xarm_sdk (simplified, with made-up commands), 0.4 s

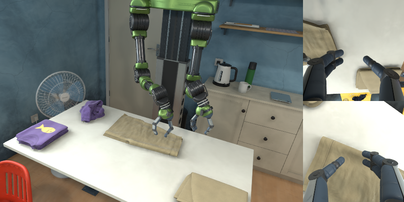R 521 185 99, 54 4 -84, 47 -84 27, 42, tips 0 -30 146, 12 29 147, -12 29 146. L 465 393 163, 5 0 -100, 16 99 1, 47, tips 0 32 146, 12 -32 147, -12 -32 147. Base. Camera 1528 537 798, -83 -35 -42, -42 90 7
right.set_servo_cartesian([520.8, 185.0, 99.1, 162.4, -28.1, 37.7])
right.set_gripper_position(284)
right.move_thumb(0.0, -30.3, 145.5)
right.move_index(11.5, 28.7, 146.8)
right.move_middle(-11.5, 29.1, 146.2)
left.set_servo_cartesian([465.4, 392.8, 162.8, 179.5, 2.5, 170.5])
left.set_gripper_position(319)
left.move_thumb(0.0, 32.4, 145.7)
left.move_index(11.5, -31.8, 146.7)
left.move_middle(-11.5, -32.2, 146.8)
base.move(0.0, 0.0, 0.0)

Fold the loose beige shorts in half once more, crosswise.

right.set_servo_cartesian([497.3, 230.7, 86.6, 176.2, -18.2, 19.4])
right.set_gripper_position(286)
right.move_thumb(0.0, -30.6, 145.6)
right.move_index(11.5, 28.8, 147.1)
right.move_middle(-11.5, 29.3, 146.7)
left.set_servo_cartesian([480.0, 431.2, 172.1, 179.4, 1.3, 172.9])
left.set_gripper_position(317)
left.move_thumb(0.0, 32.7, 145.7)
left.move_index(11.5, -31.3, 146.5)
left.move_middle(-11.5, -32.1, 146.9)
base.move(0.0, -0.2, 0.0)
